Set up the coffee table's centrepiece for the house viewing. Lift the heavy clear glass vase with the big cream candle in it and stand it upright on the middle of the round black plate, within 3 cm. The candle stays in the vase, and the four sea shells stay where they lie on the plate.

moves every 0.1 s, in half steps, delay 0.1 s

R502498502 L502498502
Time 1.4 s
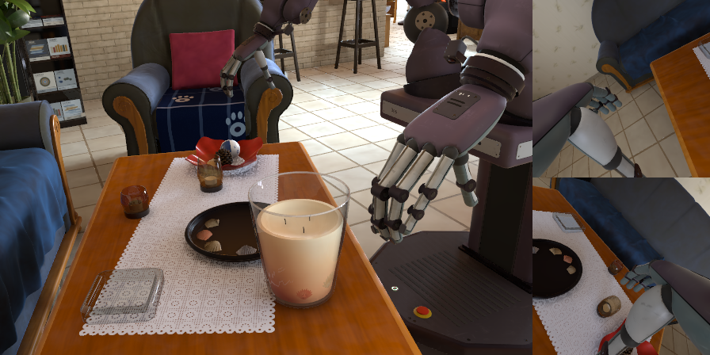C524 R488591605500600500409500459114t515476637i521609641m504609641r487610636l472611618e578472627 L548574380500600500591500542114t515524637i521391641m504391641r487390636l472389618e639489446

Lt500501499i500498499
Lt500507496i500491495m500495497r500498499l500499500
Lt500515491i500484490m500486492r500491495l499494497
Lt500519488i500482487m500482488r500487491l499490494
Lt500517487i500489491m500482487r500484489l498482486
Li500490492m500488490r500484488l498486489
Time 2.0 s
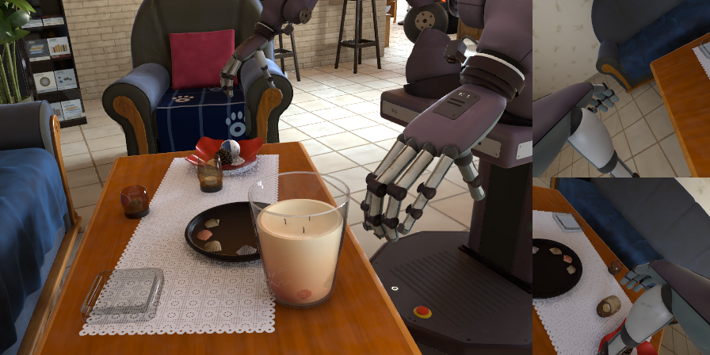C524 R488591605500600500409500459114t515476637i521609641m504609641r487610636l472611618e578472627 L548574380500600500591500542114t515538630i521376631m504378633r487382631l471384615e639489446

hold
Lt500501498i500496497r500494495l499495496
Ll499495495
Rt500499500i500502499
Rt500493496i500509495m500505497r500502499l500501500
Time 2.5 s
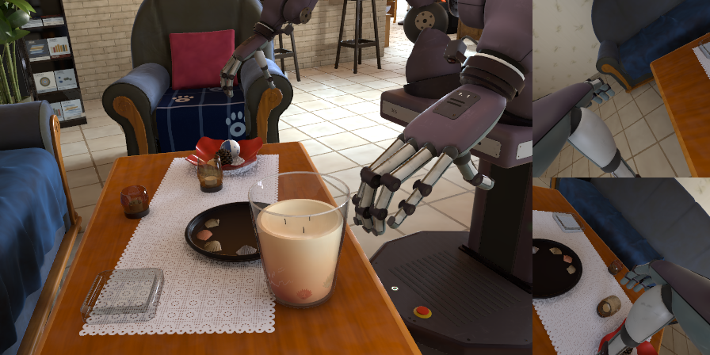C524 R488591605500600500409500459114t515476637i521609641m504609641r487610636l472611618e578472627 L548574380500600500591500542114t515548620i521367624m504366623r487366619l469370604e639489446

Rt500484491i500517489m500512493r500510495l499506497
Rt500480486i500519486m500520486r500513491l499511493
Rt500484488m500514489r500515489l498515489
Ri500509492m500510491r500516488l498516487
Rt500496496i500504497m500506495l499510491
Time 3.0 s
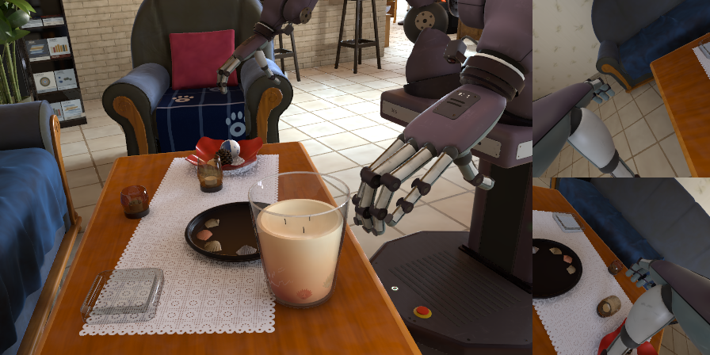C524 R488591605500600500409500459114t515455624i521629627m504627628r487623628l471621611e578472627 L548574380500600500591500542114t515548620i521367624m504366623r487366619l469366600e639489446

Rr500507495l499507493
Rr500502498
R500506492498500500500 L500504504504500502500
R499518478494500498500l500501499 L497514512508500504500
R498532460492500498500 L497528520514500507500
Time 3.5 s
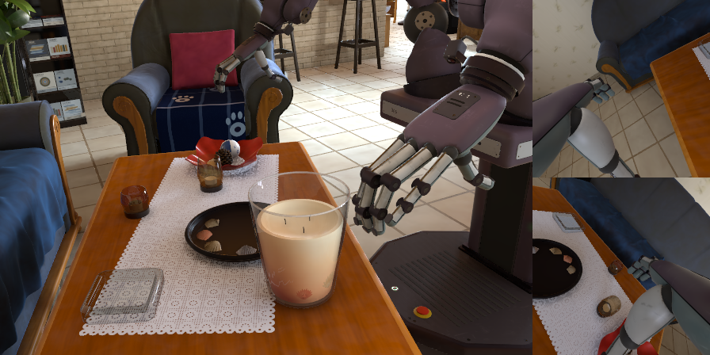C524 R488591605500600500409500459114t515452621i521633624m504633623r487634619l469633600e578472627 L548575380500600500591500542114t515548620i521367624m504366623r487366619l469366600e639489446

R495550438486500495500 L492546534524500509500
R494564418480500493500 L490560546531502514500
R495576400475502489500 L487572555537502516500
R498582392469502486500 L485578563541502518500
R500582384465502484500 L484578569543502518500
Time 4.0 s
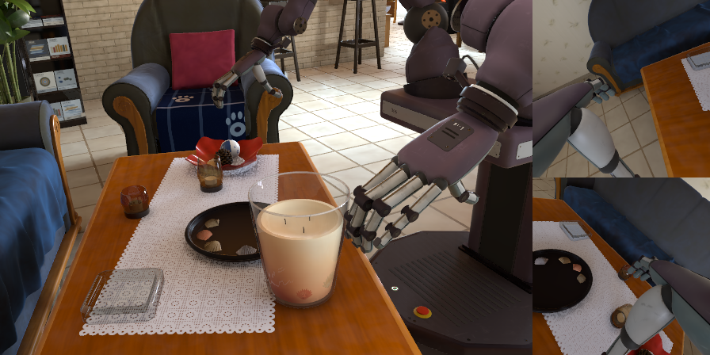C524 R487601592504599489409500459114t515452621i521633624m504633623r487634619l469634600e566476623 L546584387493598516591499541114t515548620i521367624m504366623r487366619l469366600e640495441

R502580382461502484500 L482580573543502520500
R506576378457502482500 L480578575543502520500
R511572376453502481500 L480578577543502520500
R515566377451502479500 L478576581545500518500
R517560377449502481500 L478574583545500518500
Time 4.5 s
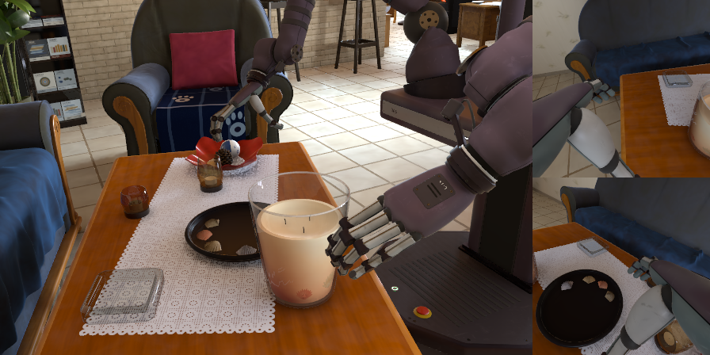C524 R487615569514593467408500460114t515452621i521633624m504633623r487634619l469634600e548490623 L542598401483590541592499540114t515548620i521367624m504366623r487366619l469366600e644509431

R520554379449504479500 L475574587545502518500
R524548381449504479500 L473574589543502520500
R528544383451504479500 L471574591543502520500e514630467
R530538385451502481500 L469574592543500520500
R532534386451502481500 L469574594543500520500
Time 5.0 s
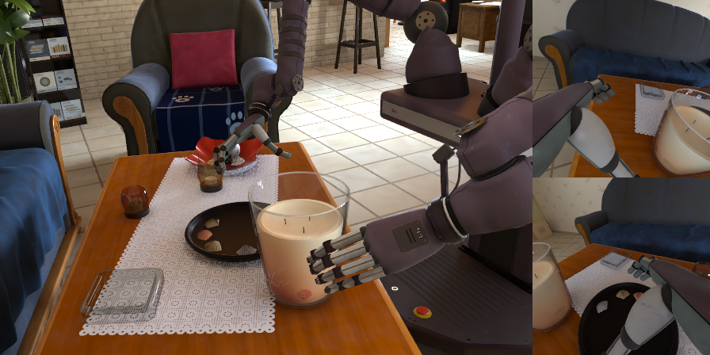C524 R491626543526575439408500461114t515452621i521633624m504633623r487634619l469634600e534513628 L536612419474571566592499538114t515548620i521367624m504366623r487366619l469366600e647530423

R534530388451502479500 L467574596543500518500
R536526392451504479500 L467572596543502518500
R537520398455504482500 L467566592541502516500
R535516414461504484500 L472556579533502516500
R528510431469502488500 L477544563525500511500
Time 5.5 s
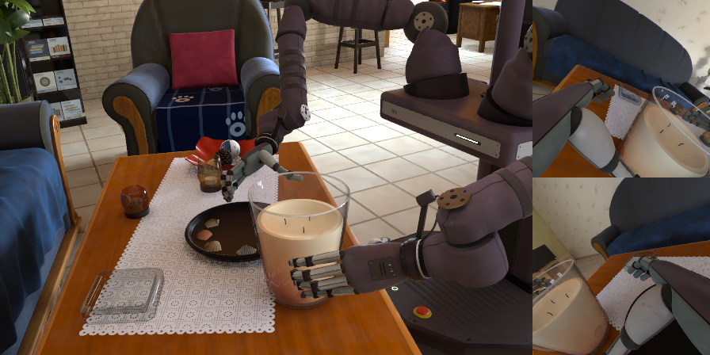C524 R499632517534544417407500463114t515452621i521633624m504633623r487634619l469634600e526539629 L529627441467542585593499537114t515548620i521367624m504366623r487366619l469366600e646557421

R518506459 L486526541516500509500
hold
hold
hold
hold
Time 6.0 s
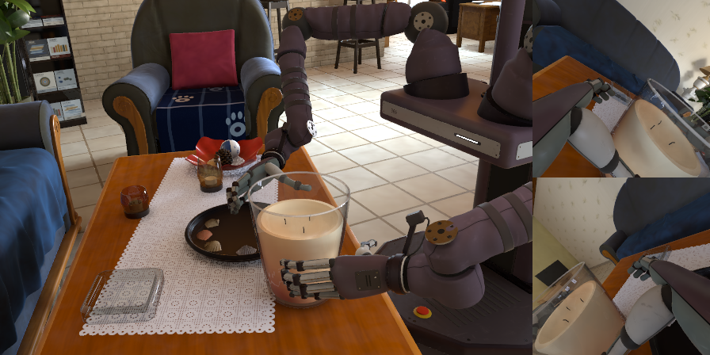C524 R502632508535530411407500463114t515452621i521633624m504633623r487634619l469634600e525550627 L525632449465530589593500536114t515548620i521367624m504366623r487366619l469366600e645570423

R502498500
hold
hold
L502498502
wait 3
R517494475 L501492512
R533488446 L501486524
R549482412498500500500 L496482546
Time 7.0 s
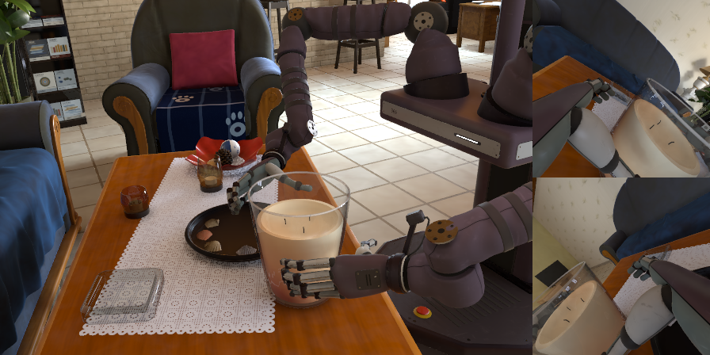C524 R503632506535530411407500464114t515452621i521633624m504633623r487634619l469634600e525550627 L525632450465530589593500536114t515548620i521367624m504366623r487366619l469366600e645570423

R553484399 L489482563
R551488399 L482486573
R543492408t500503502i500496503m500496503r500496504l501496504 L478490577t500497503i500504504m500504504r500504503l501504504
R534494426t500502501i500498501m500499500 L476496569i500502501m500501501
R525496441t500508506i500494503m500498501r500496503 L479498559t500492506i500505502m500503500r500505505l501505505
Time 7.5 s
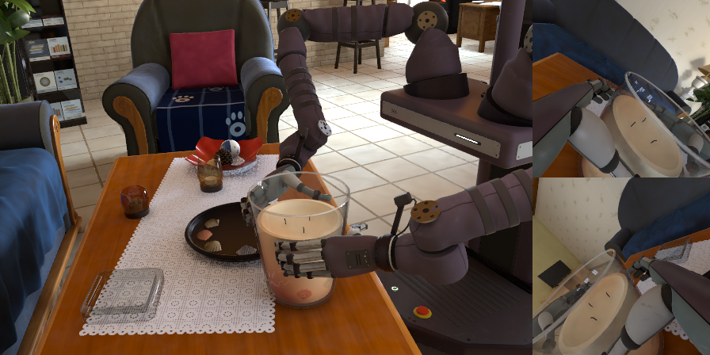C524 R512630488535529411407500464114t515453622i521633624m504631625r487633621l469632602e521550612 L523630462465530589593500537114t515547622i521366624m504368625r487368620l469368602e645568423

R525496453t500503502i501496502m500501499r500496503l500497503 L483498553t500497503i501505502m500500499r500503503
R524496461i501494503r500497502 L489496548t500498501
R524496467 L490494546502506500500m501501501
R522492471500494500500t501503502 L492492540
R521484473 L494484538
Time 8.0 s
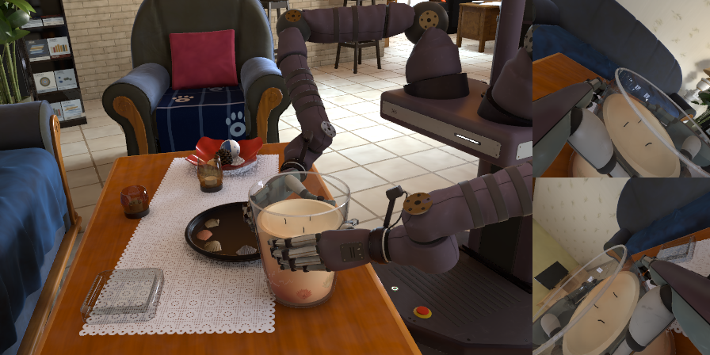C524 R513630483532530410406500466114t513453622i519638620m503634623r487629624l470628606e520549605 L520630466462530587592500540114t513546622i519362620m503366623r487371624l470372606e644569423

R521472473 L494472538
R521452473 L494452536
R519432473 L494432536
R519412475 L494412536
R517402475 L494404534
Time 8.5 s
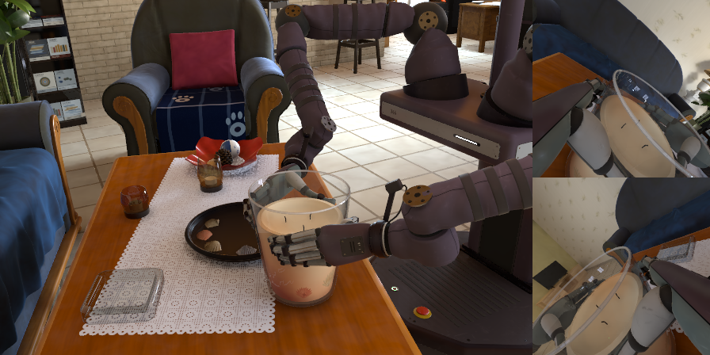C524 R514626482532530410406502467114t504454621i515638620m501636622r485631623l470628606e520546605 L520626466462530587591498541114t506545622i515361620m501364622r485369623l470372606e644566422

R517414477 L494416536
R515430477 L492432536
R502508502500500500500 L502506502500500500500
R502522502
L502526504
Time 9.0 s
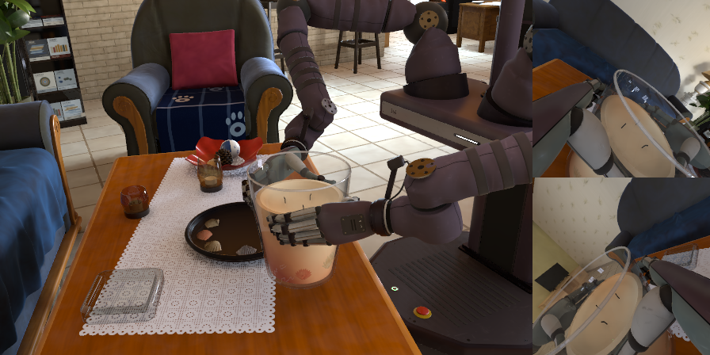C524 R514618483532529410406502467114t506454621i516638620m502635622r486630623l470628606e521536606 L521617466461529587591498541114t507545622i516362621m502365622r486370623l470372606e646557421

hold
hold
R505488488500496504500 L493488520498506502500
R509486482 L491488524
R509484478500494504500 L491486528498508502500
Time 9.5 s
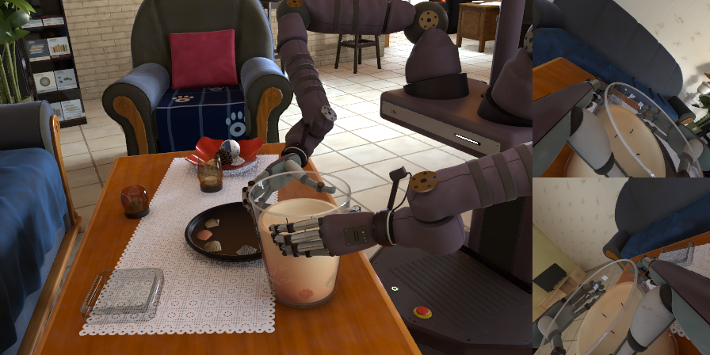C524 R513621484531530410405502468114t507454621i517637621m503635623r486630623l469628606e521540606 L521621464460530587591499542114t507546622i518362621m503365623r487370623l470372606e646561421

R511480477498494504500 L490482530
R511472479 L492474532500508502500
R513462479 L492464532
R513450481 L492454532
R513440479 L494444530
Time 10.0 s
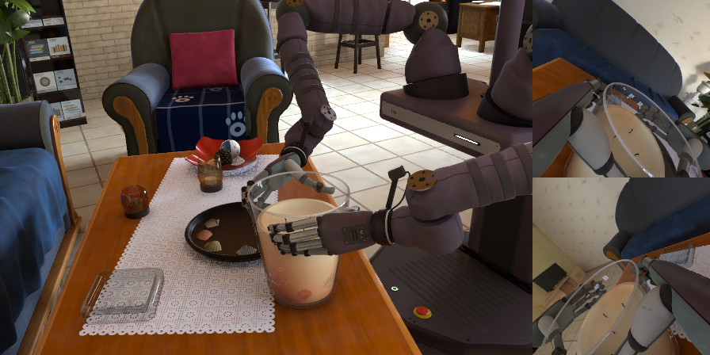C524 R513620483531530410405502468114t505454621i516638620m501635622r485631623l469628606e521540606 L520620464461530587591499542114t505545622i516362620m502364622r485369623l470372606e646561421

R513436481 L494440530
R513440479 L494442530
R513446481 L494446530
R513452481 L494454530
R513460481 L494462530
